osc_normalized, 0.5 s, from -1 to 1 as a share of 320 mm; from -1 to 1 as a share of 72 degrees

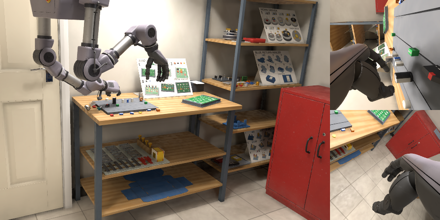R 313 -287 283, -21 -5 -98, 98 0 -21, 60, tips 15 9 125, 24 84 126, 5 84 125, -14 85 122, -36 84 110. L 457 226 79, 50 65 -57, -85 49 -19, 19, tips 15 -23 124, 23 -71 126, 5 -44 74, -11 -40 66, -27 -37 59. Base. Camera -751 -1412 564, 69 67 -27, 71 -70 6

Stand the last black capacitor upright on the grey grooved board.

[0.000, 0.000, 0.000, 0.000, 0.000, 0.000, -0.25, 0.000, 0.000, 0.000, 0.000, 0.000, 0.000, 0.000, 0.000, 0.000, 0.000, 0.000, 0.000, 0.000, 0.000, 0.000, -0.117, 0.101, 0.097, -0.010, -0.003, 0.088, 0.58, 0.000, 0.004, 0.003, 0.000, 0.000, 0.000, 0.000, 0.000, 0.000, 0.000, 0.000, 0.000, 0.000, 0.000, 0.000, 0.000, 0.000, 0.000]
